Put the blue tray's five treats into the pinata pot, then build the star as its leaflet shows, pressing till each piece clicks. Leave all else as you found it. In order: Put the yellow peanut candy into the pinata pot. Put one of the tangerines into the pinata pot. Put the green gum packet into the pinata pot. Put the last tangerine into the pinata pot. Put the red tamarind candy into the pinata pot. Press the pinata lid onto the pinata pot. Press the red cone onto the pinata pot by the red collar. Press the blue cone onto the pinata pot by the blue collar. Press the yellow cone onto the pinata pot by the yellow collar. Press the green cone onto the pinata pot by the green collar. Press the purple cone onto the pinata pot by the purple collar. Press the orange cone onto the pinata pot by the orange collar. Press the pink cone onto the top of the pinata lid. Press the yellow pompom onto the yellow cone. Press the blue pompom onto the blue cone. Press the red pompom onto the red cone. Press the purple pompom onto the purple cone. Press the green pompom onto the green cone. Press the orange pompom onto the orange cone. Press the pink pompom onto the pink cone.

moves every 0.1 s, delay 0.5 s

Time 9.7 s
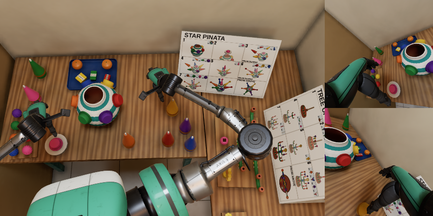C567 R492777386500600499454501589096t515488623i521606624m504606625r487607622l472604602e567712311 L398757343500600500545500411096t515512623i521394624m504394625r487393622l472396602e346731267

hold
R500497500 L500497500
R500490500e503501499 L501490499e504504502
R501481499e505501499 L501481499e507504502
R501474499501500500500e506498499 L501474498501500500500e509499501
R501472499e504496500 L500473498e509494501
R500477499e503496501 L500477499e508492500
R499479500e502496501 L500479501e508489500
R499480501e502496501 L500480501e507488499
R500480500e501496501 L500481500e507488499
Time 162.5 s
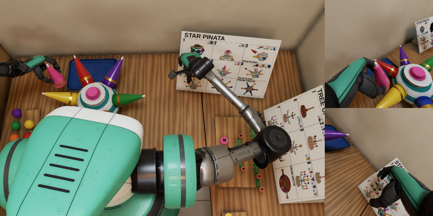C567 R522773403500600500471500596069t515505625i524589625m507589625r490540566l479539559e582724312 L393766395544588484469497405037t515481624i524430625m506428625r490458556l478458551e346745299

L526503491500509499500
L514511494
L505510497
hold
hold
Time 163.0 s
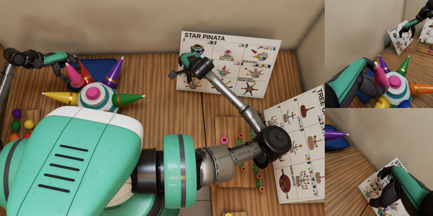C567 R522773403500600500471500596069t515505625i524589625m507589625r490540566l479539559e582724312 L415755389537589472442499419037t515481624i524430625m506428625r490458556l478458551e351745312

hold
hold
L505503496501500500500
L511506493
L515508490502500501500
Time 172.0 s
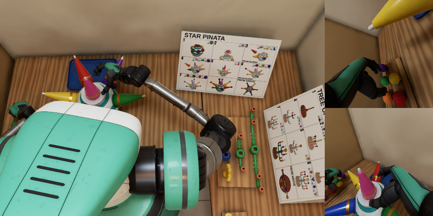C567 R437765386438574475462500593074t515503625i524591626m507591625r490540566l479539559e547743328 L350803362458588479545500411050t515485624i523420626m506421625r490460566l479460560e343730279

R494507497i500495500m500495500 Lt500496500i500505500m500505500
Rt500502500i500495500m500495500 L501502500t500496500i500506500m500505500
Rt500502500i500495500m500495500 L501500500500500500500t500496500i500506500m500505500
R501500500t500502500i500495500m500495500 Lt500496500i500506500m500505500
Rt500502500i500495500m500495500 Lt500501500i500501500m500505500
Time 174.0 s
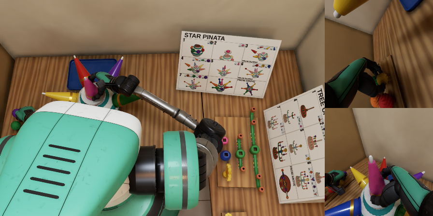C567 R427776382438574475462500593051t516513624i524578625m507580626r490540566l478539559e539748327 L351816362458588479546500411028t515476624i524432626m506433625r490460558l479459553e348737279

R501499501500496500500r500500497l500500498 Lr500498499
R500499501500493500500
R500499501500491500500t500527495r500501498l500501498
R500499501500488500500
R500499501500485500500
R500498501500485500500t498528494m500489497r499501499l500501499
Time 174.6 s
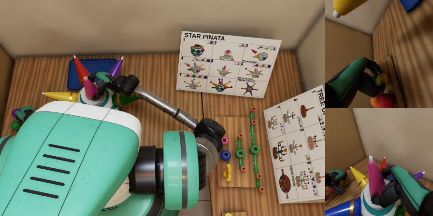C567 R427776382438574474462500592049t515514624i524577625m507578625r491540560l479539554e539747327 L351816362458588479546500411028t515475624i524432626m506433625r490459557l478458551e348737279

R499498501500487501500
R499498501500490501500
R499498501500493500500t496528494i498488497m500490498r500501499l500501499
R500501500500499500500
R500504500500504500500
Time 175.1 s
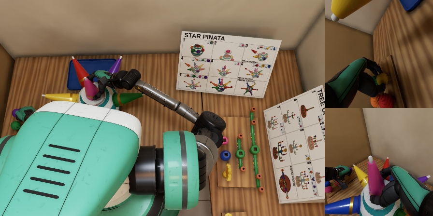C567 R427776382443574465447500585048t518513625i524576625m506576625r491541557l479540552e539743332 L351816361458588479546500411027t515475624i524432626m506433625r490457556l478458551e348737279

R501504499500505500500
hold
R500504500
hold
hold
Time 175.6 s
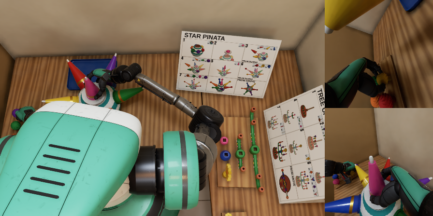C567 R427777382448574458436499577048t517513625i523575625m506576624r490542556l478542551e537741335 L351816361458588479546500411027t515475624i524432626m506433625r490457556l478458551e348737279

L500488501t503472491i498517495m500512496
Rt497527494i499488498r500501500 L500474502499499498500t503471490i497517494
L499462506499497493500m500512495
L499457509499495488500i497517494
L499457511498493484500
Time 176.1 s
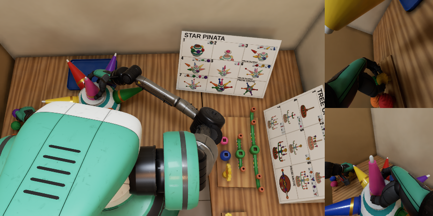C567 R427777382446574460439499580048t516513624i524575625m506577625r490542556l478542550e538742335 L351816361458588479546500411027t515475624i524432626m506433625r490457556l478458551e349737279

L500462511498493482500e487478506
L500469510498492481500
L499475509498492481500
L498481507498492481500
L497485505498493481500
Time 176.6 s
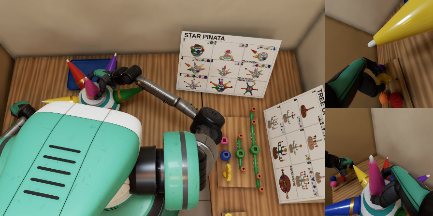C567 R427777382446574460440499580048t516513624i524575625m506577625r490543556l478542550e538742335 L351803363467591477548496413027t515475624i523432625m506434625r490457556l478458551e344730279

Rt496527494m501489498 L497488504498493481500
L497489504498493481500
L498489505498492481500
L498489505498492481500
L498489504498493481500
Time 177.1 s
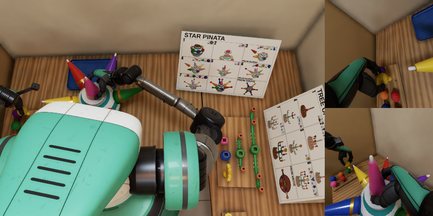C567 R427777382446574460440499580048t516513624i524575625m506577625r490543556l478542550e538742335 L352788367500596471555476420027t515475624i523432625m506434625r490457556l478458551e339722281

L498489504498493481500
L498489503498492482500
L498490504498492482500
L501492504498493483500
L505495504499495485500
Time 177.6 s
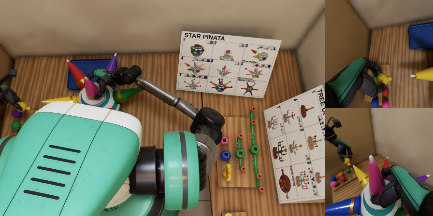C567 R427777382446574460440500580048t516513624i524575625m507577625r490543556l478542550e538742335 L353782369535589470553455428027t515475624i523432625m506434625r490457556l478458551e340724281

L512501504499497490500
L516505504499498495500
L512505503
L505503501
hold
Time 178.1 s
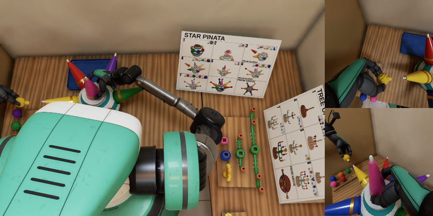C567 R427777382446574460440500580048t516513624i524575625m507577625r490543556l478542550e538742335 L353776371565571474544437436027t515475624i523432625m506434625r490457556l478458551e342727283

Lm500512496
hold
hold
Lt503470489
hold
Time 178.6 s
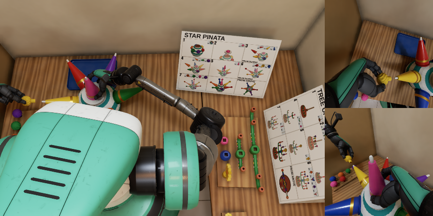C567 R427777382446574460440500580048t516513624i524575625m507577625r490543556l478542550e538742335 L359777372572565476540432439027t515476624i523432625m506434625r490457556l478458551e343730284

L499500501
Rt495527495
hold
L500500501
hold
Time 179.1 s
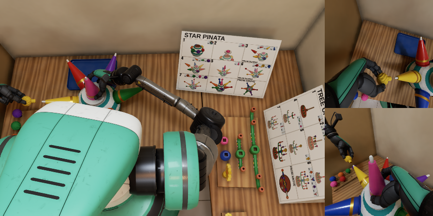C567 R427777382446574460440500580048t516513624i524575625m507577625r490543556l478542550e538742335 L359777372572565476540432439028t515475624i523432625m506433625r490457556l478458551e343730284

L501501501
L506503501500500502500
L512505501500500504500
L514506501499500504500
L513506502
L510505503500500501500
L509504502
Rt495528494m500490499 L505503501
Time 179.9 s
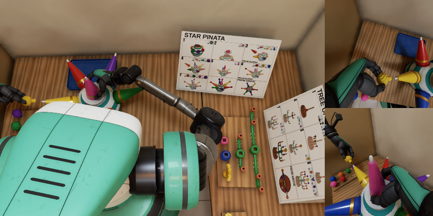C567 R427777382446574460440500580048t516513624i524575625m507577625r490543556l478542550e538742335 L360778372572565476541432439028t515475624i523432625m506433625r490457556l478458551e344730284

hold
hold
L500500501
L501500501
L504502501
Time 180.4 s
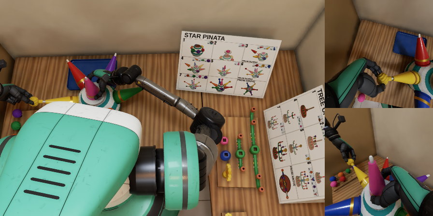C567 R427777382446574460440500580048t516513624i524575625m507577625r490543556l478542550e538742335 L366780373569568475543434439028t515475624i523432625m506433625r490457556l478458551e344732284

L507504502
L509505502
L510505502
hold
hold
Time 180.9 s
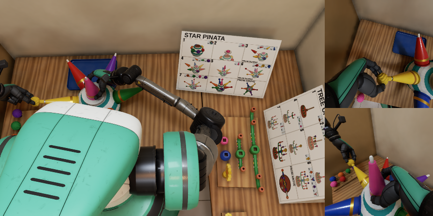C567 R427777382446574460440500580048t515513624i524575625m507577625r490543556l478542550e538742335 L366780373569568475543434439028t515475624i523432625m506433625r490457556l478458551e345732284

L504502500t505470490i499516496m500514494
L501501499t504477494i499512497m500510496
L500500499t501492499i499504499m500504499
L499500500t499500500i499500500m500499500
Lt499501499i499499499
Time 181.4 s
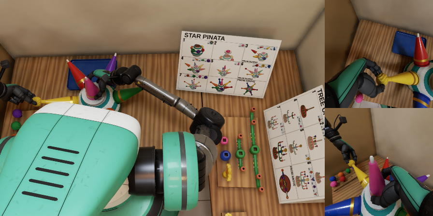C567 R427776382446574460440500580048t515513624i524575625m507577625r490543556l478542550e538742335 L368781373569568476544434439028t513476624i523433625m506433625r490457556l478458551e345733285

Lt499501499i500498499m500498500
Lt499501500i500498500m500497500
L498500500t500504500i500494500m500493500r500501501l500501501
L489496498t501504500m500493500r500501502l500500503
L480492495499500502500t501503500i500497500m500496500r500502506l501502505
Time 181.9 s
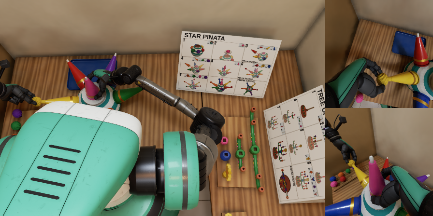C567 R427777382446574460440500580048t515513624i524575625m507577625r490543556l478542550e538742335 L368781373569568475543434439031t513478624i523431625m506432625r490457556l478458551e345732285

L480496489497500508500i500499500m501498500r500501504l500501503
Rt497527495 L486504485496501514500t501501500i500498500m501498500l501502504
L495512482495502517500r500500502
L500515481494502518500m500498500l501501503
L503517481494502519500r500500502
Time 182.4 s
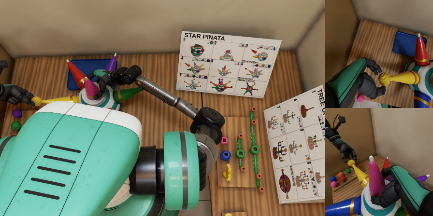C567 R427777382446574460440500580048t515513624i524575625m507577625r490543556l478542550e538742335 L365780373569568475543434439042t514482624i523425625m506425625r490458558l478459553e345732284

L503517481494502519500t500502500i501499500m500499500r500500502l500500502
L501516481494502519500r500500502
L498515480494501519500i500498500m500499500r500500502
L495515479494501520500
L492515479494502519500r500501501
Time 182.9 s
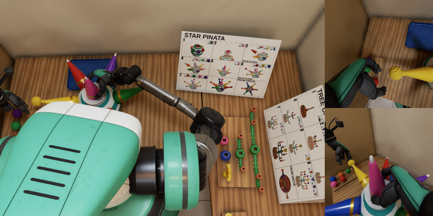C567 R427777382446574460440500580048t515513624i524575625m507577625r490543556l478542550e538742335 L360785364549581468558442443046t515483624i523423625m506422625r490459563l479461558e341726280

L490514478494502519500
L487513477494501519500
L484513477495501520500
L481513477495502519500
L479512476495502519500
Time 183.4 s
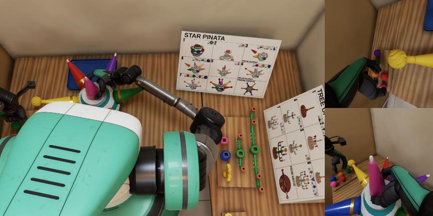C567 R427777382446574460440500580048t515513624i524575625m507577625r490543556l478542550e538742335 L358793353519589459574460446049t515485624i523421625m506421625r490459566l479461560e339723280

L478511476495501519500
L480510479496501517500
L484509483496501514500
L488506487497501510500
L492504492498500507500
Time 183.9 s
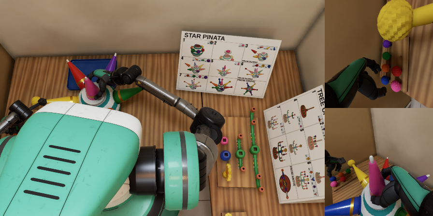C567 R427777382446574460440500580048t515513624i524575625m507577625r490543556l478542550e538742335 L349799341488587451582482446049t515485624i523421625m506421625r490460566l479461560e339723279

L495502496
hold
hold
hold
hold
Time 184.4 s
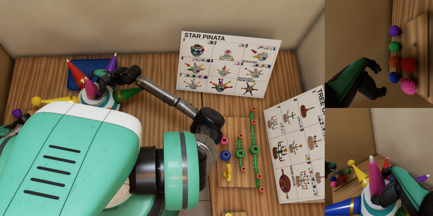C567 R427777382446574460440500580048t515513624i524575625m507577625r490543556l478542550e538742335 L340803332466578447584499446049t515485624i523421625m506421625r490460566l479461560e340724278

L500509500499501500500
L500518499
Rt498527494 L501526498
L501527499t500497500i500502500m500503500
L500523500t500495500i500504500m500505500
L500517500i500504500
Lt500496500i500504500m500505500
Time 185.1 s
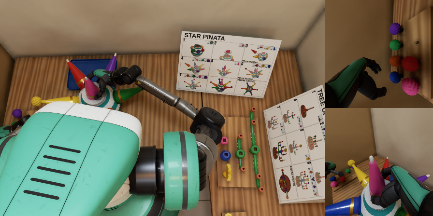C567 R427777382446574460440500580048t515513624i524575625m507577625r490543556l478542550e538742335 L339804331465577446584500446049t515485624i523421625m506421625r490460566l479461560e341725278

L500503500t500497500i500504500m500505500
Lm500505500
Lt500497500i500504500m500505500
Lm500499500
Lt500502501i500503501m500499500
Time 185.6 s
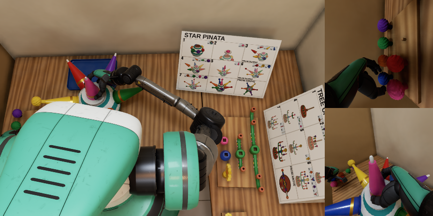C567 R427777382446574460440500580048t515513624i524575625m507577625r490543556l478542550e538742335 L339816330465576446584500445041t515481624i523424625m506425625r490460566l479461560e345733278

Lt500501500i500499500m500501499
Lt501488498i500504499m500507498r500500499l500500499
Lt502478495i499509498m499511497r500500497l501500497
Lt502479495i499510498m499511497
L500498501t502480495i499511498m500512497r500500497l501499497e497496503
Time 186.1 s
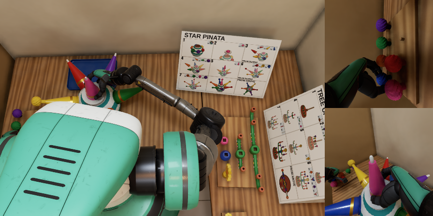C567 R427777382446574460440500580048t516513624i524575625m507577625r490543556l478542550e538742335 L339817330465576446584500445034t515479624i523429625m506430625r490460566l479461560e346733278

L501488501500501500500i499512497r500500497l501500497
L502477501501503501500t501480495r500500497l500500498
L507477501503507504500r500500497l500500498
L512482502505512507500t502477493i498513496m499511496r500500497l500500498
L516489501507515509500t502474492i497514496m499512495l500499498
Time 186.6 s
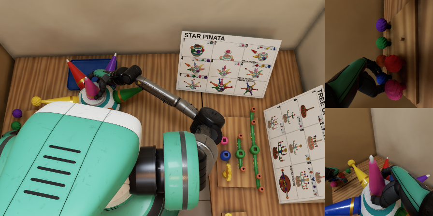C567 R427777382446574460440500580048t516514624i524575625m507577625r490543556l478542550e538742335 L339817330465576446584500445029t515476624i524430625m506433625r490460564l479461557e346733278

L516493501507516509500t503471490i497516495m500514494r500499498l500499498
L516495501507516509500
L516495501507516509500l500499499
L516496501508517509500r499499499
L516496501508517509500
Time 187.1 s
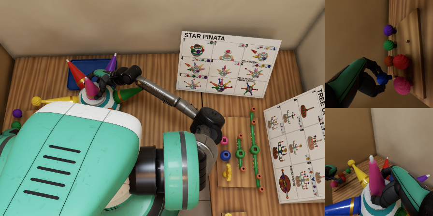C567 R427777382446574460440500580048t516513624i524575625m507577625r490543556l478542550e538742335 L341808331456577453578507438028t515476624i524431625m506434625r491460559l479461554e342727277

L516496501508517509500
L515495501507516510500m499514494r500498499l500499499
L515496500507516510500
L515496500508516509500
L514496500508517509500
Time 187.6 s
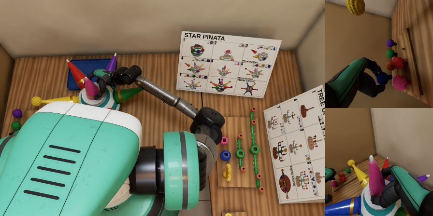C567 R427777382446574460440500580048t516513624i524575625m507577625r490543556l478542550e538742335 L349805332434572479555527421027t515475624i524431625m506434625r490459557l478459552e342728275

L514496501508517509500
L514496501507517509500
L514496501507516509500
L514496500508516509500
L515495499508517509500
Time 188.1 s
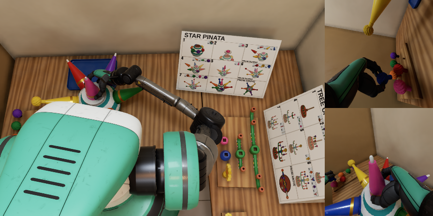C567 R427777382446574460440500580048t516513624i524575625m507577625r490543556l478542550e538742335 L357802333421561509525545414027t515475624i524431625m506434625r490457556l478458551e344730273

L516494496508517508500
L516492494508517508500
L517491492508517507500
L518490490508518507500
L520489488508518506500
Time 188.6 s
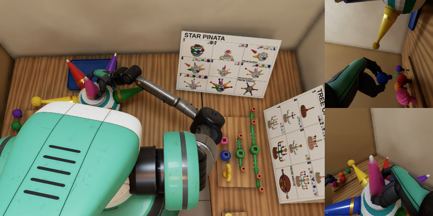C567 R427777382446574460440500580048t516513624i524575625m507577625r490543556l478542550e538742335 L364799335420544540492558419027t515475624i524431625m506434625r490457556l478458551e345731271

L521487486509518505500
Rt498527495 L522486484509517505500
L522485481509518505500
L523484479508518504500
Rm499489497 L524483478508518504500
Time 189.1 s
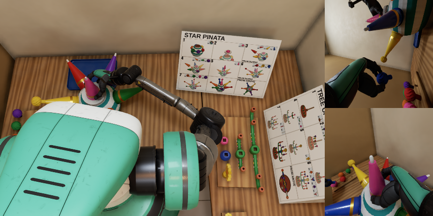C567 R427777382446574460440500580048t516513624i524575625m507577625r490543556l478542550e538742335 L373794332432526568461565435027t515475624i524431625m506434625r490457556l478458551e345730270

L524483478508518504500
L524484480509518503500
L523486483508517503500t502472490
L522489490507515503500
L517496502505510502500
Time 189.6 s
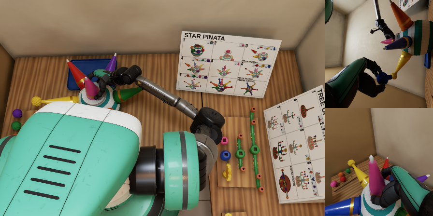C567 R427777382446574460440500580048t516513624i524575625m507577625r490543556l478542550e538742335 L386786324455509589439569462027t515475624i524431625m506434625r490457556l478458551e344728270

L512502512503506501500
L507504512
hold
hold
hold
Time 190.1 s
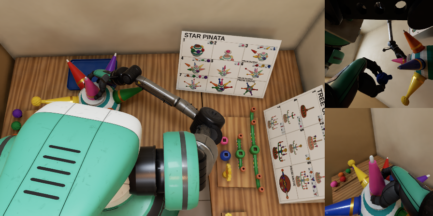C567 R427777382446574460440499580048t516513624i524575625m506577625r490543556l478542550e538742335 L399778314482495598428568491027t515475624i524431625m506434625r490457556l478458551e342726270

hold
L505502505501498500500
L510505510501497501500
L510506512501497501500
L507505512
L505505511
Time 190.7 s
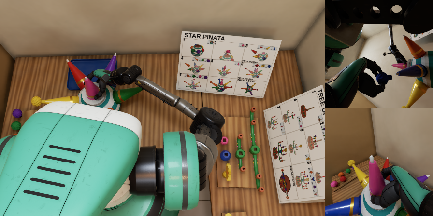C567 R427777382446574460440499580048t516513624i524575625m506577625r490543556l478542550e538742335 L403778317488492599427568497028t514475624i524431625m506434625r490457556l478458551e343728271

L504504510500500500500
hold
L501503508
hold
L500502508t507471490i499514496
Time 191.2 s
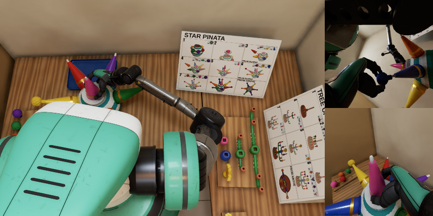C567 R427777382446574460440499580048t516513624i524575625m506577625r490543556l478542550e538742335 L406780321484490598426567495028t514475624i524431625m506434625r490457556l478458551e346732271

hold
L498500504
L495496497
L492494491
L489493487t504474491i497514496m500513495
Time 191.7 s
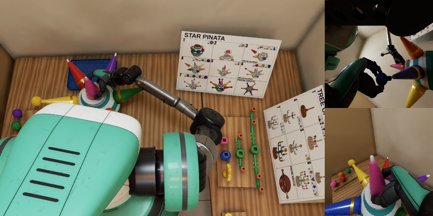C567 R427776382446574460440499580048t515514624i524576625m506578625r490543556l478542550e538742335 L407781322484489598426568496028t510475623i523431625m505433624r490457556l478458551e347733271

L489494488t502480495i498511498m500510497
hold
Rt497526495 Li498511497
Lm500510496
hold
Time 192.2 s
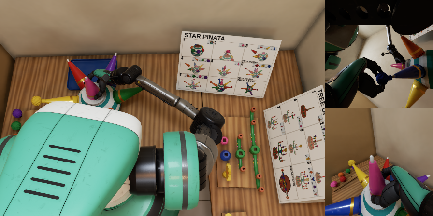C567 R427777382446574460440500580048t516514624i524575625m506577625r490543556l478542550e538742335 L405780321484490598426567495028t513475624i525431625m506433625r490457556l478458551e345731271

hold
L503503504501501499500
L507506508501502499500
L508506511
L506505511500501499500
